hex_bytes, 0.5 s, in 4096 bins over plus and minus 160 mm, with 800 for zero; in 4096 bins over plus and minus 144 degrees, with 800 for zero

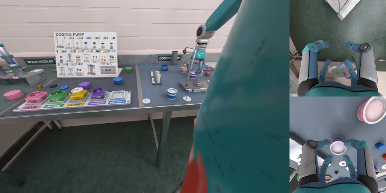R 326 220 624, 0 100 0, 99 0 13, 49, tips 0 -32 122, 29 0 122, 0 30 122, -30 0 122. L -336 138 -116, -1 100 0, 81 1 -59, 59, tips 0 36 123, 36 0 123, 0 -36 123, -36 0 123. Base. Head -54 34. Camera 275, 0 57 82, 100 0 0

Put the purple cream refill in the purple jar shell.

80080388E80080080090A8007EC80F84080081280083280F7C080081180080080080080080086D800800800800800800800800800800800800800800800800800
